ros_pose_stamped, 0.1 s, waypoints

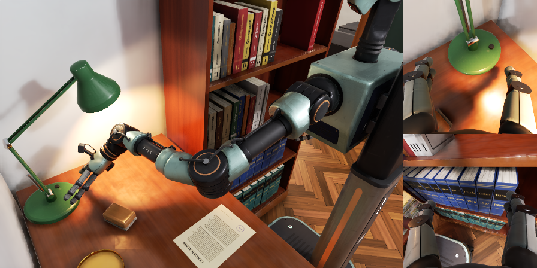R 297 -249 741, 83 33 -45, 32 -94 -11, 126, tips 0 -75 146, 12 74 147, -12 74 147. L 469 781 881, 27 69 -67, 85 -50 -16, 126, tips 0 75 145, 12 -74 147, -12 -74 147. Camera -267 877 1547, 63 -52 -58, -62 -78 3
right_pose: {position: {x: 0.2966, y: -0.2493, z: 0.7409}, orientation: {x: -0.845, y: -0.108, z: -0.507, w: 0.132}}
right_gripper: {position: 0.1261}
right_thumb: {thumb_x: 0.0000, thumb_y: -0.0749, thumb_z: 0.1456}
right_index: {index_x: 0.0115, index_y: 0.0736, index_z: 0.1467}
right_middle: {middle_x: -0.0115, middle_y: 0.0736, middle_z: 0.1467}
left_pose: {position: {x: 0.4694, y: 0.7815, z: 0.8814}, orientation: {x: -0.809, y: -0.426, z: -0.307, w: 0.263}}
left_gripper: {position: 0.1261}
left_thumb: {thumb_x: 0.0000, thumb_y: 0.0751, thumb_z: 0.1455}
left_index: {index_x: 0.0115, index_y: -0.0740, index_z: 0.1466}
left_middle: {middle_x: -0.0115, middle_y: -0.0740, middle_z: 0.1466}

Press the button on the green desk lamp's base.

right_pose: {position: {x: 0.2972, y: -0.2493, z: 0.7409}, orientation: {x: -0.845, y: -0.108, z: -0.507, w: 0.132}}
left_pose: {position: {x: 0.4685, y: 0.7022, z: 0.8818}, orientation: {x: -0.815, y: -0.439, z: -0.295, w: 0.237}}
left_thumb: {thumb_x: 0.0000, thumb_y: 0.0752, thumb_z: 0.1454}
left_index: {index_x: 0.0115, index_y: -0.0741, index_z: 0.1465}
left_middle: {middle_x: -0.0115, middle_y: -0.0741, middle_z: 0.1465}
